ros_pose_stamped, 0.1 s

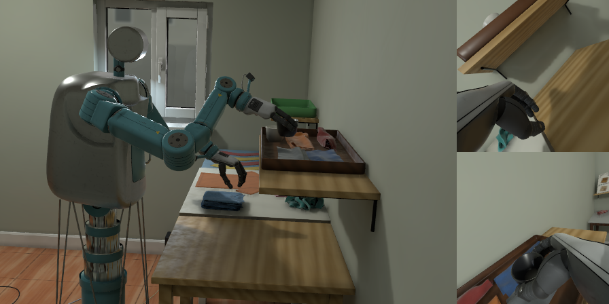R 635 -166 444, 75 37 -55, 45 -89 0, 60, tips 15 9 124, 21 84 125, 4 84 125. L 467 153 152, 30 -7 -95, -93 20 -31, 20, tips 15 -29 124, 21 -65 125, 4 -65 125. Base. Camera 555 -1907 710, -6 98 -21, 100 6 4
right_pose: {position: {x: 0.6352, y: -0.1658, z: 0.4437}, orientation: {x: -0.856, y: -0.204, z: -0.463, w: 0.108}}
right_gripper: {position: 0.0602}
right_thumb: {thumb_x: 0.0150, thumb_y: 0.0087, thumb_z: 0.1244}
right_index: {index_x: 0.0209, index_y: 0.0841, index_z: 0.1254}
right_middle: {middle_x: 0.0040, middle_y: 0.0837, middle_z: 0.1252}
left_pose: {position: {x: 0.4671, y: 0.1527, z: 0.1522}, orientation: {x: -0.619, y: 0.770, z: -0.121, w: 0.097}}
left_gripper: {position: 0.0204}
left_thumb: {thumb_x: 0.0151, thumb_y: -0.0291, thumb_z: 0.1245}
left_index: {index_x: 0.0208, index_y: -0.0646, index_z: 0.1251}
left_middle: {middle_x: 0.0040, middle_y: -0.0646, middle_z: 0.1252}
base: {forward: 0.0000, left: 0.0000, turn_left: 0.000}

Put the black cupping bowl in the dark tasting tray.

right_pose: {position: {x: 0.6236, y: -0.1285, z: 0.4410}, orientation: {x: -0.851, y: -0.223, z: -0.461, w: 0.118}}
right_gripper: {position: 0.0457}
right_thumb: {thumb_x: 0.0159, thumb_y: 0.0216, thumb_z: 0.1235}
right_index: {index_x: 0.0208, index_y: 0.0770, index_z: 0.1247}
right_middle: {middle_x: 0.0041, middle_y: 0.0772, middle_z: 0.1243}
left_pose: {position: {x: 0.4672, y: 0.1527, z: 0.1528}, orientation: {x: -0.619, y: 0.770, z: -0.121, w: 0.097}}
left_gripper: {position: 0.0203}
left_thumb: {thumb_x: 0.0155, thumb_y: -0.0285, thumb_z: 0.1240}
left_index: {index_x: 0.0208, index_y: -0.0645, index_z: 0.1251}
left_middle: {middle_x: 0.0040, middle_y: -0.0645, middle_z: 0.1253}
